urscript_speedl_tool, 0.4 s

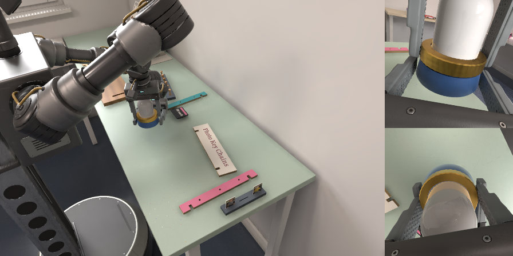R -199 564 791, 0 100 0, -100 0 -8, 75. L -200 597 789, -8 0 -100, -100 0 8, 87. Camera 710, -4 63 78, 100 6 0

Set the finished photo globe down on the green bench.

speedl(in_tool([0.000, 0.000, 0.000, 0.00, 0.00, 0.00]), a=5) # right
rq_move(95) # right
speedl(in_tool([0.000, 0.000, 0.000, 0.00, -0.01, 0.00]), a=5) # left
rq_move(24) # left
